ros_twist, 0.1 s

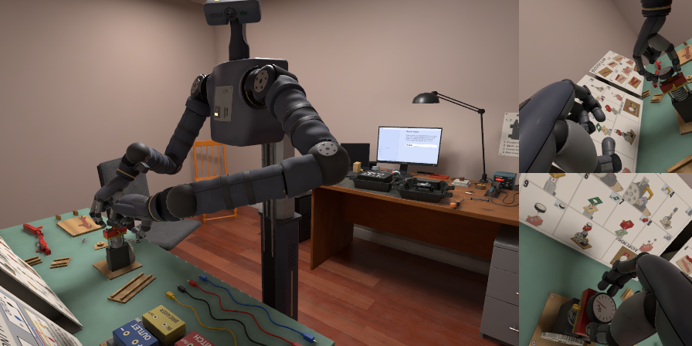R 493 -53 1017, -1 -1 -100, 100 5 -1, 43, tips 15 17 125, 24 75 125, 6 75 125, -9 41 57, -22 41 53. L 497 184 1072, 28 -49 -82, -41 71 -57, 11, tips 18 -28 106, 18 -66 108, 7 -43 75, -10 -40 66, -21 -39 60. Base. Camera 637 978 1383, -54 -81 -23, -83 56 -2

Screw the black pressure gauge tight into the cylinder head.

right_twist: {linear: {x: -0.001, y: 0.005, z: -0.004}, angular: {x: -0.02, y: 0.01, z: 2.10}}
right_gripper: {position: 0.048}
right_thumb: {thumb_x: 0.000, thumb_y: 0.000, thumb_z: 0.000}
right_index: {index_x: 0.000, index_y: 0.000, index_z: 0.000}
right_middle: {middle_x: 0.000, middle_y: 0.000, middle_z: 0.000}
right_ring: {ring_x: 0.000, ring_y: 0.009, ring_z: 0.035}
right_little: {little_x: 0.000, little_y: 0.000, little_z: 0.000}
left_twist: {linear: {x: 0.000, y: 0.000, z: 0.000}, angular: {x: 0.00, y: 0.00, z: 0.00}}
left_gripper: {position: 0.011}
left_thumb: {thumb_x: 0.000, thumb_y: 0.000, thumb_z: 0.000}
left_index: {index_x: 0.000, index_y: 0.000, index_z: 0.000}
left_middle: {middle_x: 0.000, middle_y: 0.000, middle_z: 0.000}
left_ring: {ring_x: 0.000, ring_y: 0.000, ring_z: 0.000}
left_little: {little_x: 0.000, little_y: 0.000, little_z: 0.000}
cmd_vel: {linear: {x: 0.000, y: 0.000}, angular: {z: 0.00}}
